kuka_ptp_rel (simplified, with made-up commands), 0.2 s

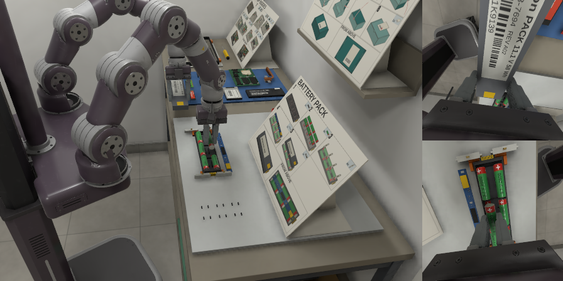R joints -10 31 9 106 -6 37 -50, 437 -133 68, -5 -7 -100, -91 42 1, 17. L joints 2 31 22 82 22 56 -132, 473 132 86, -15 -31 -94, 90 -43 0, 59. Torso joints 683. Base. Camera -115 -884 781, 47 64 -61, 82 -57 4

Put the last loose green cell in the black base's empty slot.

R: PTP_REL {A1 0.31, A2 0.78, A3 -0.05, A4 -0.90, A5 -0.02, A6 0.15, A7 -0.30}
R: GRIP(12.1)
L: GRIP(48.8)
